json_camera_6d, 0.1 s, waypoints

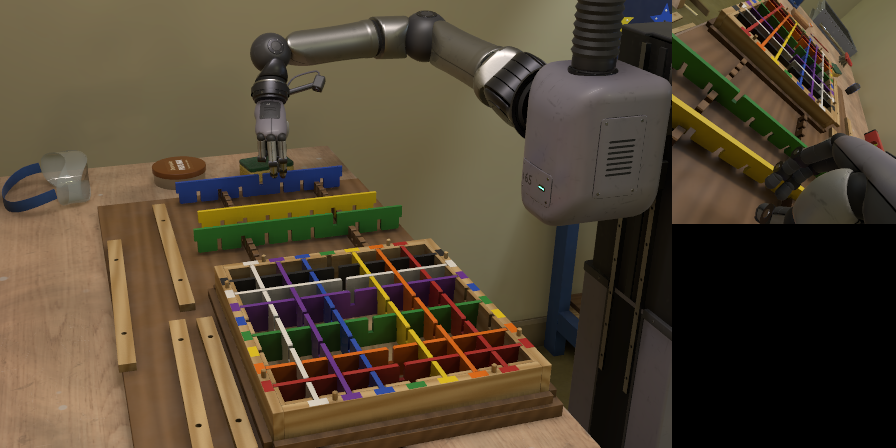R -98 -93 1540, 1 91 42, 0 42 -91, 12, tips 13 27 104, 20 51 105, 6 52 105, -8 33 56. Base. Camera 636, 0 -92 -40
{"arm": {"position": [-0.098, -0.093, 1.540], "rotation": [1.000, -0.011, -0.002, 0.002, 0.416, -0.909], "gripper": 0.012, "thumb": [0.013, 0.027, 0.104], "index": [0.020, 0.051, 0.105], "middle": [0.006, 0.052, 0.105], "ring": [-0.008, 0.033, 0.056]}, "base": [0.000, 0.000, 0.000]}

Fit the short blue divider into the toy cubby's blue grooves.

{"arm": {"position": [-0.118, -0.121, 1.614], "rotation": [0.967, -0.105, 0.233, 0.255, 0.330, -0.909], "gripper": 0.013, "thumb": [0.012, 0.028, 0.104], "index": [0.020, 0.051, 0.105], "middle": [0.006, 0.052, 0.105], "ring": [-0.008, 0.033, 0.055]}, "base": [0.000, 0.000, 0.000]}
